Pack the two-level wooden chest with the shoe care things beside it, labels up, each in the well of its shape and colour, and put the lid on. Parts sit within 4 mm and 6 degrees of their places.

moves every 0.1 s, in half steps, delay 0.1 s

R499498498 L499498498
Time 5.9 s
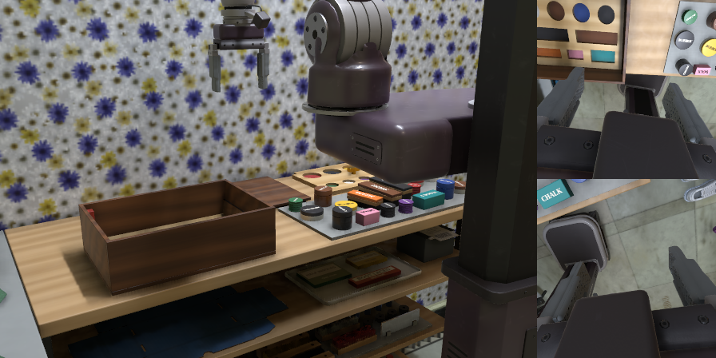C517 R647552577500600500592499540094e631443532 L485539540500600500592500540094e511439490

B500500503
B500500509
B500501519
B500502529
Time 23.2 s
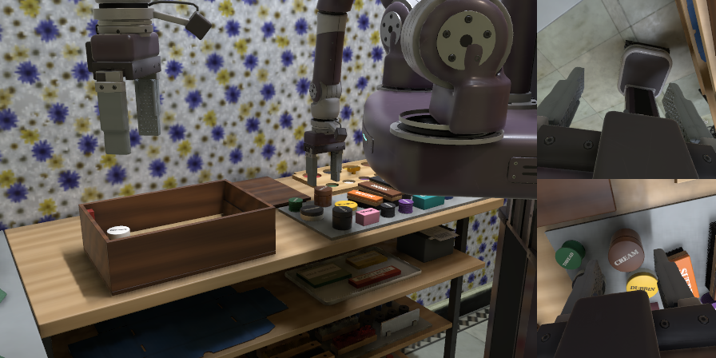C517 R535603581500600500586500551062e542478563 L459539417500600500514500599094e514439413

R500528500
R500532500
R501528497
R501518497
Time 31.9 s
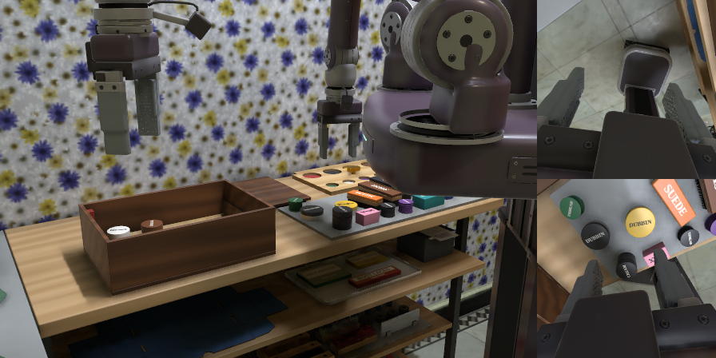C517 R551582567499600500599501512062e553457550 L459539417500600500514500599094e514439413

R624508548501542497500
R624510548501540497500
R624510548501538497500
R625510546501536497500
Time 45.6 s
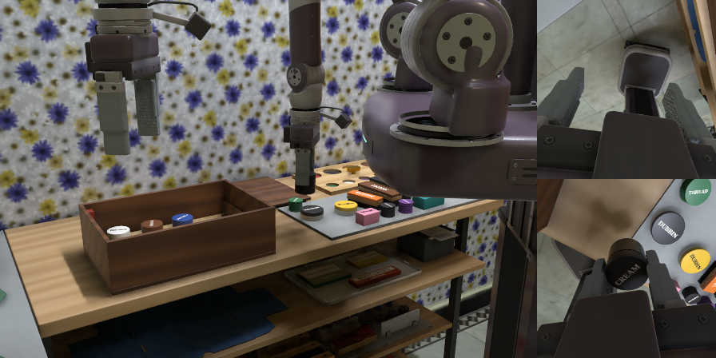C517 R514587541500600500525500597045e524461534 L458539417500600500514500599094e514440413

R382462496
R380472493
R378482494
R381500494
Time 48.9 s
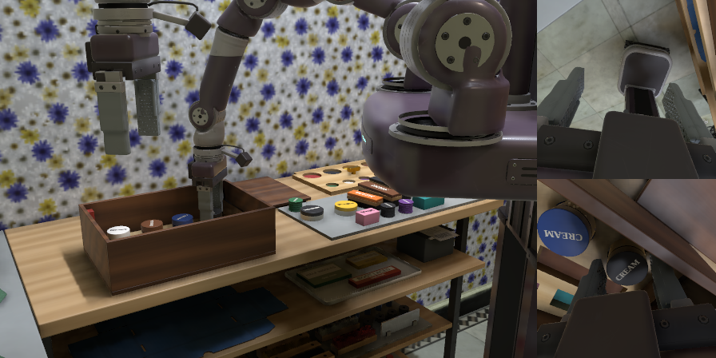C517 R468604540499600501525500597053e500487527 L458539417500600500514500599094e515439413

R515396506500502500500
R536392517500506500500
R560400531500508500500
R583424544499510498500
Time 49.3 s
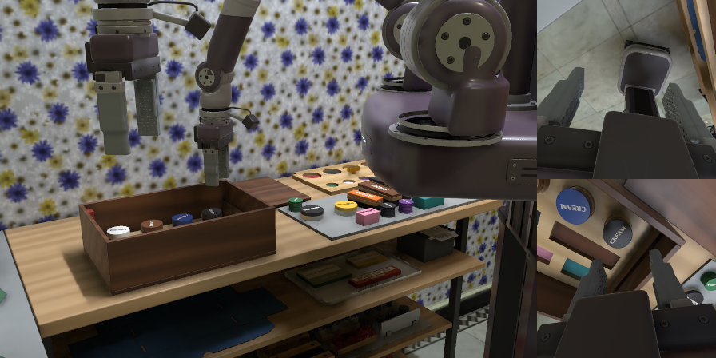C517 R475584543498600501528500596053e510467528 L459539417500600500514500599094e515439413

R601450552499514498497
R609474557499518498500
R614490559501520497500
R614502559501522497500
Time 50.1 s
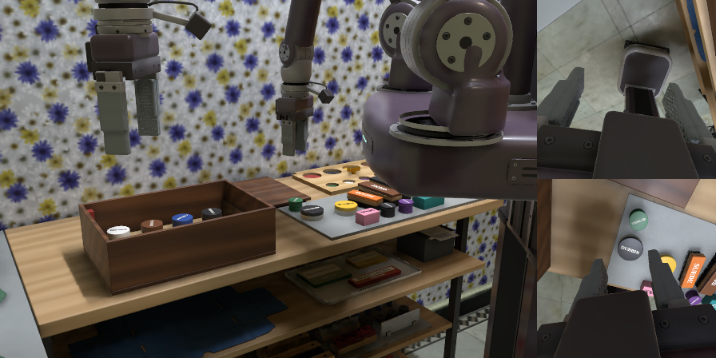C517 R522580568498600500554501584050e538458547 L459539417500600500514500599094e514439413

R616516558501524497500
R615516556501522497500
R613514557501522497500
R614516559501522497500
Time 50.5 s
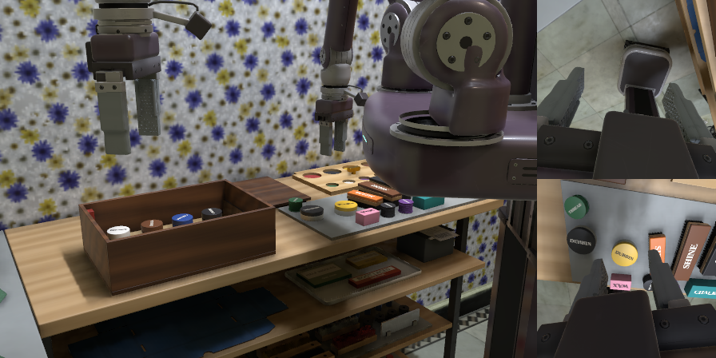C517 R546583581499600499568501573050e553461557 L459539417500600500514500599094e514440413

R614522559501522497500
R613530557503520496500
R609536554503516496500
R599548548502514499500
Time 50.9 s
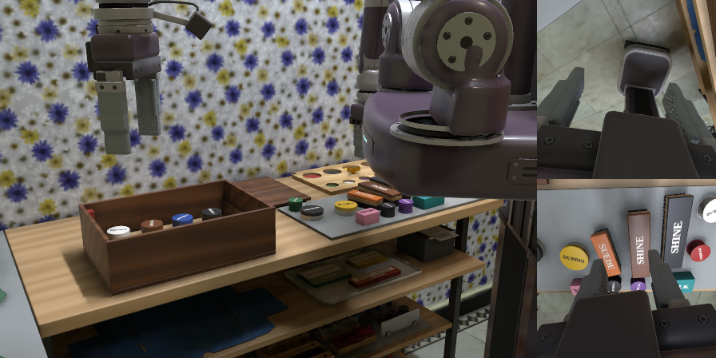C517 R570590594499600500578501563050e569469565 L459539417500600500514500599094e514440413

R584560541502510499500
R556558527503506496500
R529548511
R511528503502502499500
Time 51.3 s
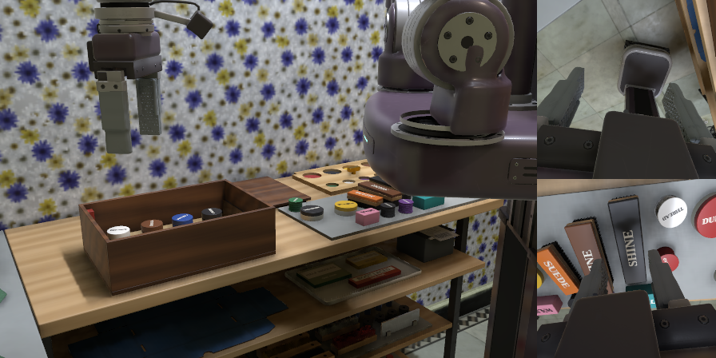C517 R582602600500600500581501559050e578481571 L459539417500600500514500599094e514440413

hold
hold
hold
hold
hold
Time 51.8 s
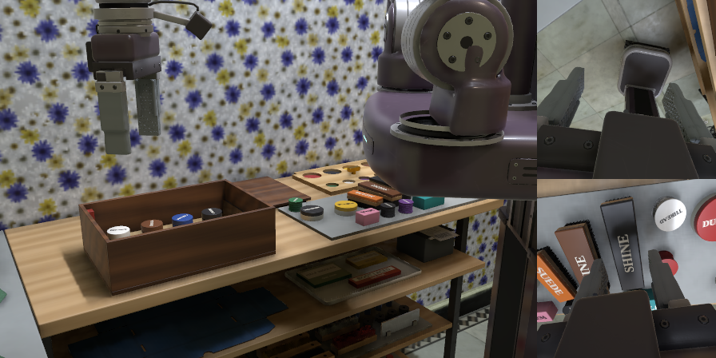C517 R582603600500600500581500559050e578482571 L459539417500600500514500599094e514440413

hold
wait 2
R499516498500502500500
R499534498
R500538500
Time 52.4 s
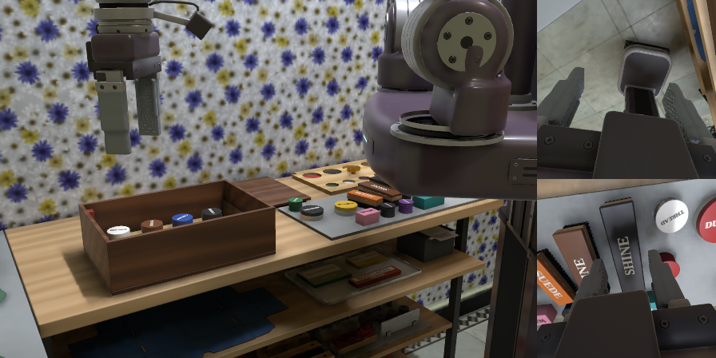C517 R582607600500600500582501558050e578486573 L459539417500600500514500599094e514440413

R500532500
R501522497
R501510497
R501502497
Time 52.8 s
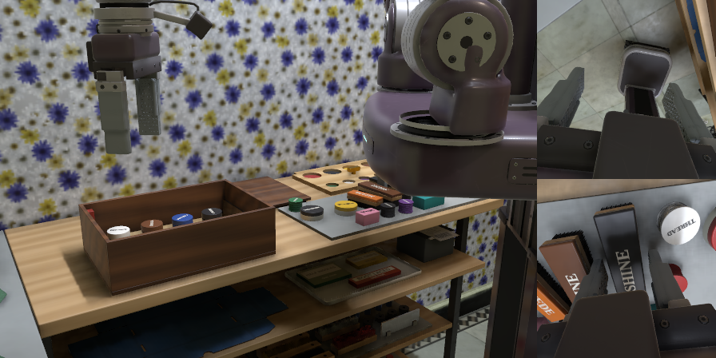C517 R582613600500600500582500558050e578491574 L459539417500600500514500599094e514440413

hold
R501498497500502500471
hold
hold
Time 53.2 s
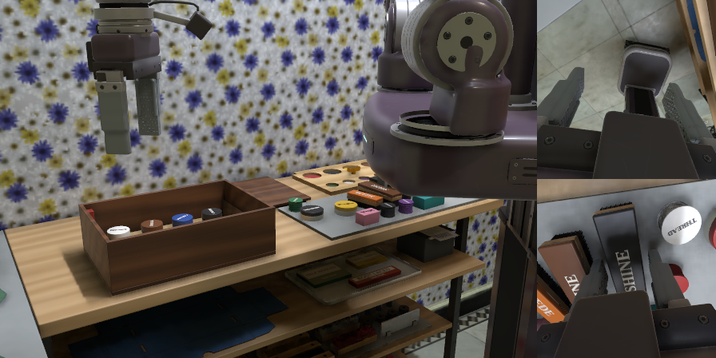C517 R582613600500600500582500557035e578491574 L459539417500600500514500599094e514440413

R500498500
hold
hold
hold
R501478497
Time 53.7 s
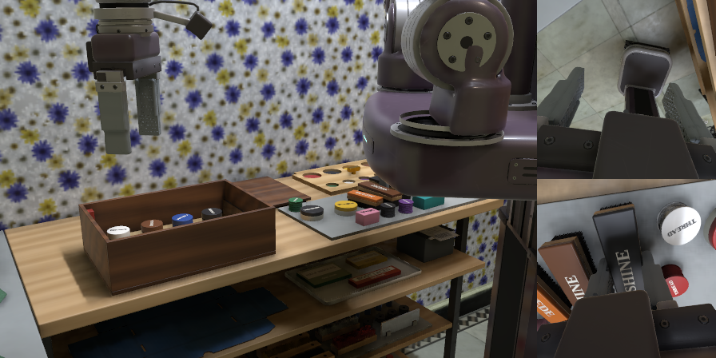C517 R582613600500600500582500557035e578491574 L459539417500600500514500599094e514440413

R497454495502498499500
R482430485500496500500
R461418471500492500500
R438422457500486500500
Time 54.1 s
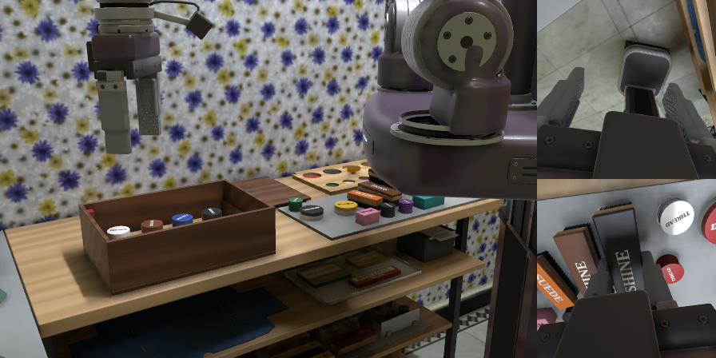C517 R579602598500600501581499559035e575478569 L459539417500600500514500599094e514440413

R417436443498482501500
R405454434498478501500
R398466430498474501500
R398476430498472501500
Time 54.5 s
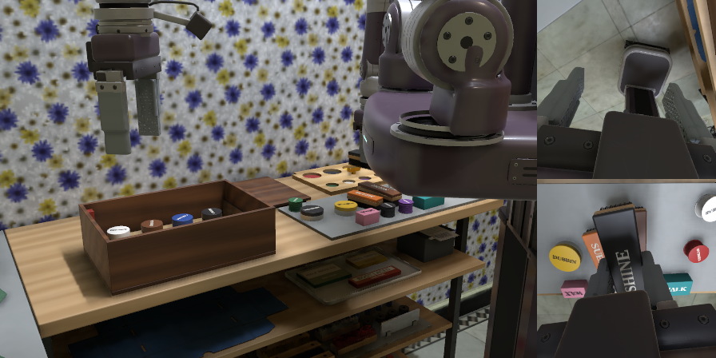C517 R561589586501600501571498570035e560465561 L459539417500600500514500599094e514440413

R397482428496470502500
R396484427496468502500
R396486427499466503500
R396488427499464503500
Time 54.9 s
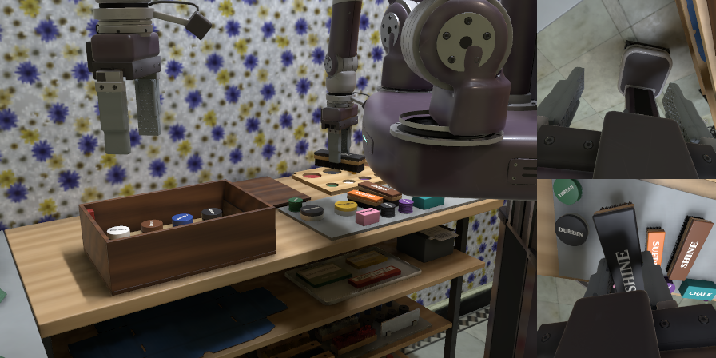C517 R535585569501600501550499586035e543461551 L459539417500600500514500599094e514439413

R397488428498464501500
R397486428498464501500
R395486429497464504500
R394486428497462504500
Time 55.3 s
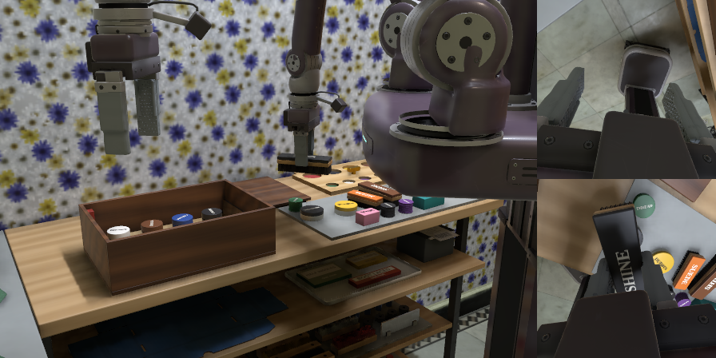C517 R515583556501600501529498596035e528459539 L458539417500600500514500599094e514439413

R396488427499462503500
R396488427499464503500
R394486428496464502500
R395486429496464502500
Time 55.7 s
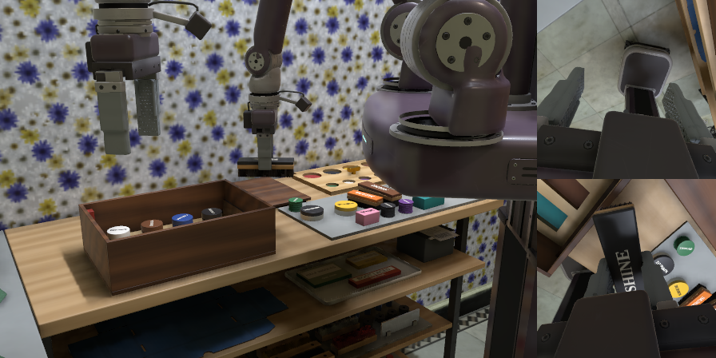C517 R493581540500600502501498600035e517460525 L459539417500600500514500599094e515439413

R394488430499466503500
R393490429499466503500
R394490428498468501500
R394496428499470503500
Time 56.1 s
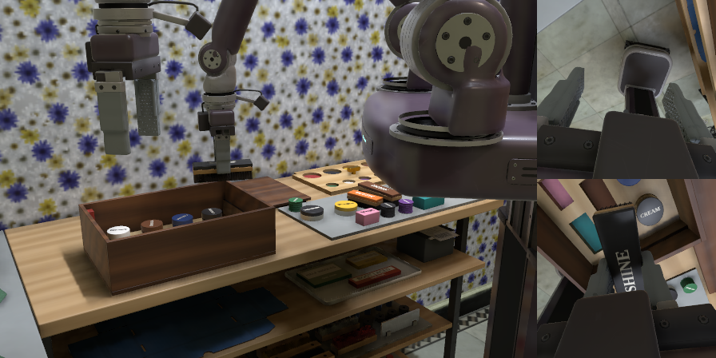C517 R470578525500600501476499597035e507465515 L459539417500600500514500599094e515439413

R395506429499472503500
R398524430499474503500
R404542436499476503500
R422564449499482503500
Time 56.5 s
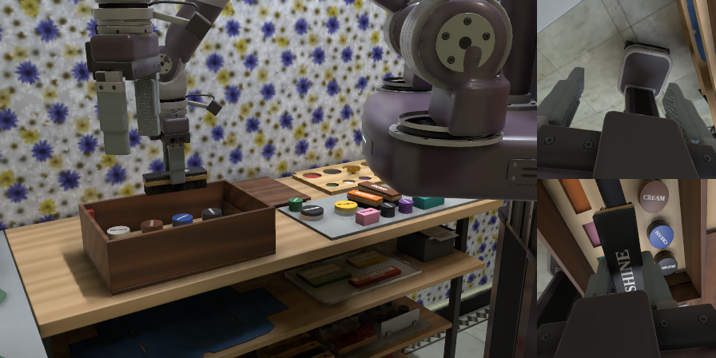C517 R447582510500600502457499590035e496479506 L459539417500600500514500599094e515439413

R445578462497490504500
R470572478497494504500
R486556492
R496530497
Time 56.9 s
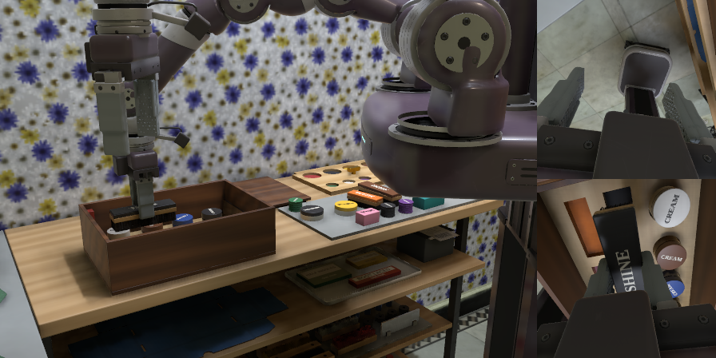C517 R437597503500600501450499587035e491496503 L458539417500600500514500599094e515439413

hold
hold
hold
hold
R502512499500498500500
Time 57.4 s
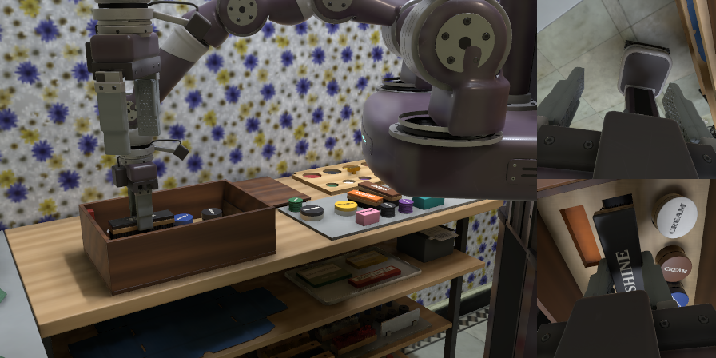C517 R436599503499600500450499587035e491498503 L459539417500600500514500599094e515439413

R502526499
R503536501
R503538501501500502500
R503534501
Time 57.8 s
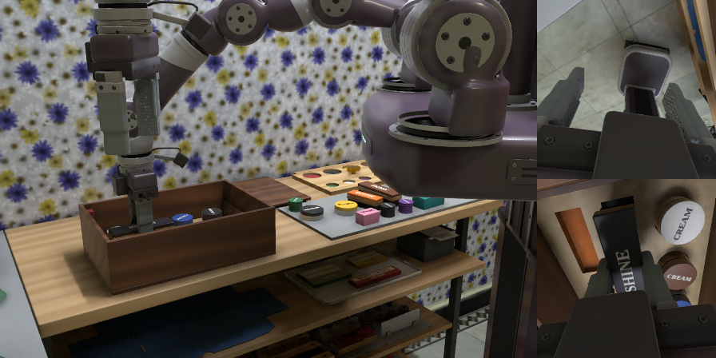C517 R436606503500600501449499586035e490504503 L458539417500600500514500599094e515439413

R502528499
R502520499
R502510499
R503504501
